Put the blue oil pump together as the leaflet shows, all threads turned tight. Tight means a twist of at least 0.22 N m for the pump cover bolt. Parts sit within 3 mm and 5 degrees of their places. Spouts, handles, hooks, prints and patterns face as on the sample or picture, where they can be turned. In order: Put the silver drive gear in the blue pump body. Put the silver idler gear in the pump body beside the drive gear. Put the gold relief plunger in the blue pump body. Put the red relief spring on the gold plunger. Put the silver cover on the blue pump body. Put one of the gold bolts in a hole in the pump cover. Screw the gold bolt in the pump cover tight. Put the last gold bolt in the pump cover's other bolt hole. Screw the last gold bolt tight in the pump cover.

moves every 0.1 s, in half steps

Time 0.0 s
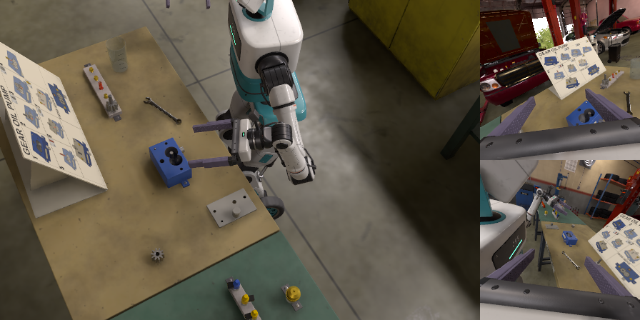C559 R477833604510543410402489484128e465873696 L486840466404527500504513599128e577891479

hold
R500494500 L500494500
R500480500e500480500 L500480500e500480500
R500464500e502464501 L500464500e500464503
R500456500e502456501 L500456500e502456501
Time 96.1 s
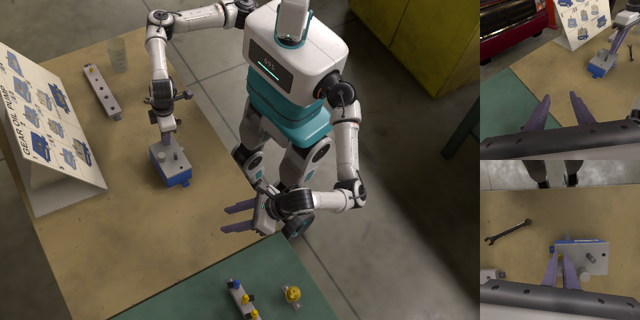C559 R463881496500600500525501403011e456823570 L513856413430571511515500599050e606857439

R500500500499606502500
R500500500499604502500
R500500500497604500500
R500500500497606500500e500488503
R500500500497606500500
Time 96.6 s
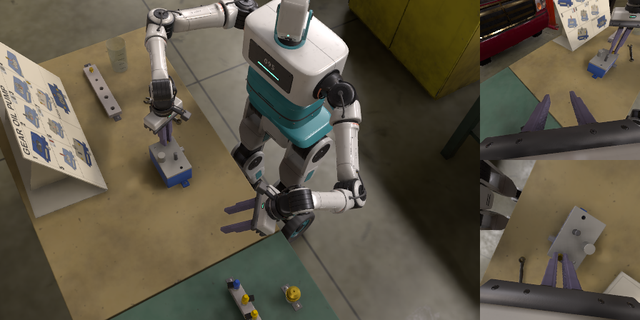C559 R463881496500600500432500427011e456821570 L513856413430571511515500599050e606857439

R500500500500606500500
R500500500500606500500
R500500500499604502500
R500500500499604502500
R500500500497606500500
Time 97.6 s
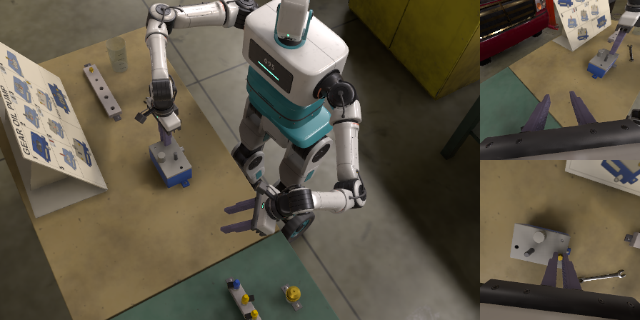C559 R463881496500600500441500581011e456817571 L513856413430571511516500599050e606857439

R500500500500534500500
R500500500500534500500
R500500500500534500500
R500500500500498500500
hold
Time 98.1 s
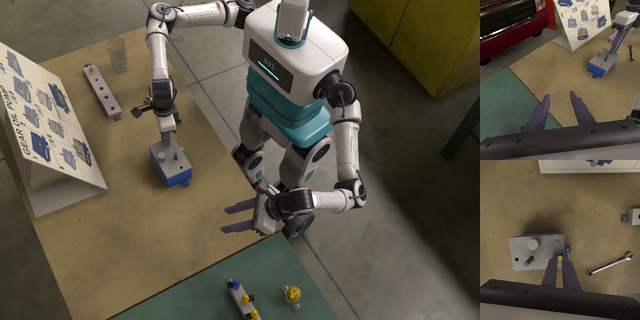C559 R463881496500600500464499593011e457817571 L513856413430571511516500599050e606857439

hold
hold
hold
R500500500500532500500
R500500500500564500500
R500500500500574500500
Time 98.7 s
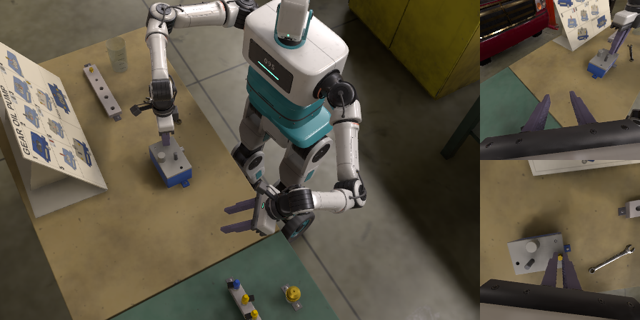C559 R463881496500600500477499597011e457816571 L513856413430571511515500599050e606857439

R500500500500570500500
R500500500500544500500
hold
hold
R500500500500522500500
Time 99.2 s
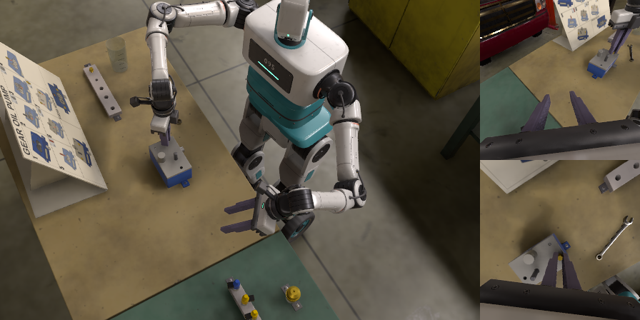C559 R463881496500600501518499598011e457815571 L513856413430571511515500599050e606857439

R500500500500540500500
R500500500500528500500
hold
hold
R500500500499534502500
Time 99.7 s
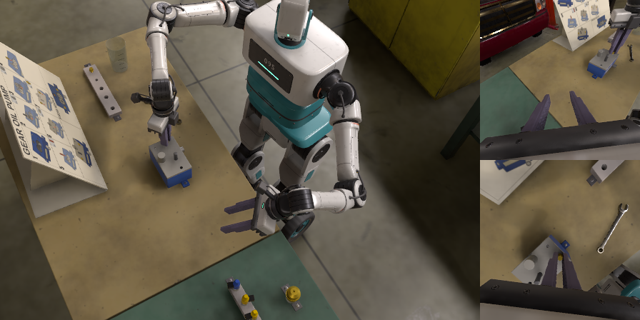C559 R463881496500600501535499594011e457815571 L513856413430571511515500599050e606857439

R500500500499566502500
R500500500500578500500
R500500500500574500500
R499500502500548500500
hold
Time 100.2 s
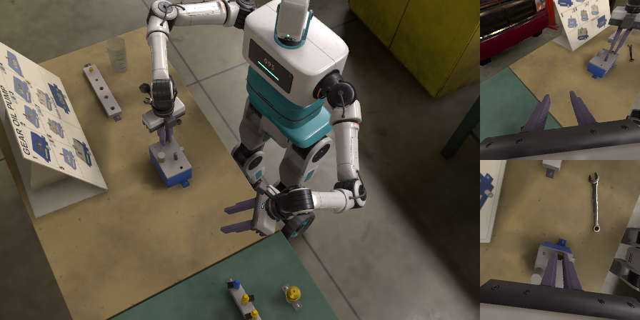C559 R464881496499600501579500562013e458813571 L513856413430571511515500599050e606857439

hold
R499500502500502500510
R499500502500502500505
hold
hold
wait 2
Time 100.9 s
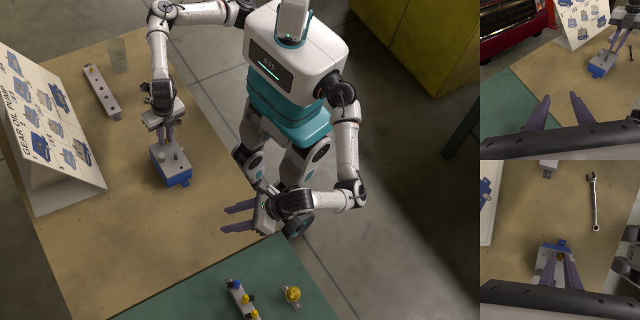C559 R463881496499600500581500559018e458813571 L513856413430571511516500599050e606857439

R501500498
hold
hold
hold
R500484500
R500466500
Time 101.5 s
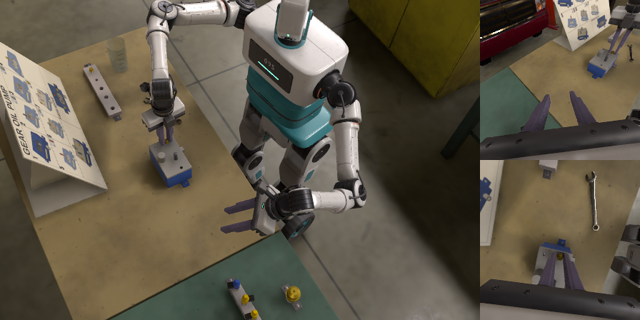C559 R463880496499600500581500559018e458813571 L513856413430571511515500599050e606857439

R497450503500496500500
R490444512500488500500
R471450533500478500500
R451462553500472500500
R439476564500468500500
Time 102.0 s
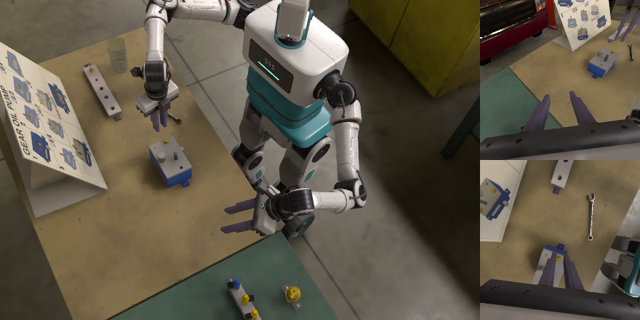C559 R457867503499600500571500570018e456808578 L513856413430571511516500599050e606857439

R436484571500464500508
R434492573500464500500e479502567
R433496572502464501500
R433500572503464500500
R433504572501464498500
